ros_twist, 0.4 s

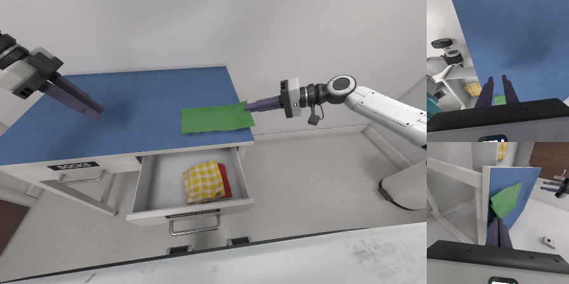R 562 -193 799, 38 80 -47, 0 51 86, 3. L 527 297 860, 3 -42 -91, 100 8 0, 25. Base. Head -7 52. Camera 145 -9 1147, 62 -7 -78, -12 -99 0

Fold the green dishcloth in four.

right_twist: {linear: {x: 0.002, y: 0.063, z: 0.081}, angular: {x: -0.60, y: 0.03, z: 0.03}}
right_gripper: {position: 0.003}
left_twist: {linear: {x: 0.000, y: 0.000, z: 0.000}, angular: {x: 0.00, y: 0.00, z: 0.00}}
left_gripper: {position: 0.025}
cmd_vel: {linear: {x: 0.000, y: 0.000}, angular: {z: 0.000}}
head: {pan: 0.00, tilt: 0.00}
